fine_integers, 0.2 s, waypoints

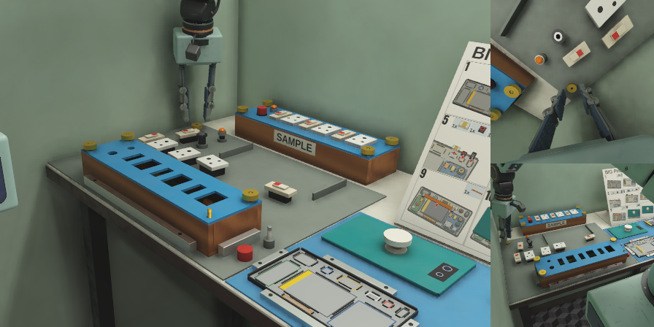R 639 290 848, 8 15 -99, -87 49 0, 34. Base. Camera -69 -619 1200, 64 67 -38, 73 -68 2
63912,29026,84834,-15088,25836,1300,3358,0,0,0

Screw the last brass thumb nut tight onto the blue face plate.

63900,28927,84534,-15039,25806,1266,3358,-1,10,2
